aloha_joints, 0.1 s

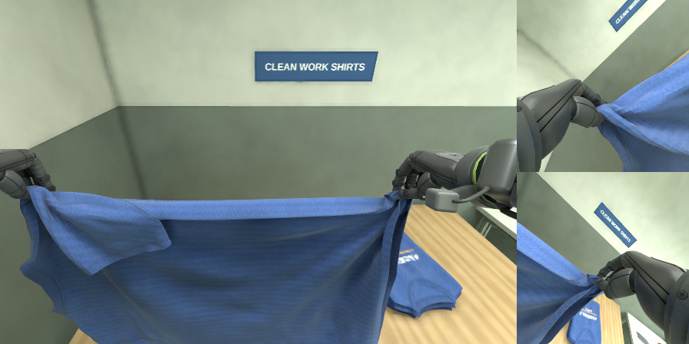R joints 150 69 -120 136 -112 70 -109, 460 -229 613, 38 0 -93, 93 0 38, 0, tips 16 44 100, 19 55 107, 3 45 102, -10 44 102, -24 45 92. L joints 149 88 -116 128 74 -70 44, 461 336 612, 35 0 -94, -94 0 -35, 0, tips 13 -37 104, 19 -44 106, 3 -41 105, -10 -39 102, -23 -39 92. Torso joints 932. Base. Head 0 29. Camera 144 1 829, 88 0 -48, 0 -100 0
[2.594, 1.529, -2.028, 2.242, 1.284, -1.229, 0.766, 0.00, 0.013, -0.037, 0.104, 0.019, -0.044, 0.106, 0.003, -0.041, 0.105, -0.010, -0.039, 0.102, -0.023, -0.039, 0.092, 2.624, 1.213, -2.101, 2.382, -1.954, 1.219, -1.906, 0.00, 0.016, 0.044, 0.100, 0.019, 0.055, 0.107, 0.003, 0.045, 0.102, -0.010, 0.044, 0.102, -0.024, 0.045, 0.092, 0.932, 0.000, 0.000, 0.000, 0.001, 0.500]

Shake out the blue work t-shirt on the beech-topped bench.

[2.543, 1.581, -2.079, 2.298, 1.242, -1.218, 0.776, 0.00, 0.020, -0.076, 0.076, 0.014, -0.016, 0.090, 0.004, -0.029, 0.098, -0.010, -0.039, 0.102, -0.023, -0.039, 0.092, 2.557, 1.238, -2.144, 2.426, -1.989, 1.216, -1.881, 0.00, 0.019, 0.070, 0.080, 0.016, 0.025, 0.092, 0.003, 0.040, 0.100, -0.010, 0.044, 0.102, -0.024, 0.045, 0.092, 0.931, 0.000, 0.000, 0.000, 0.002, 0.501]
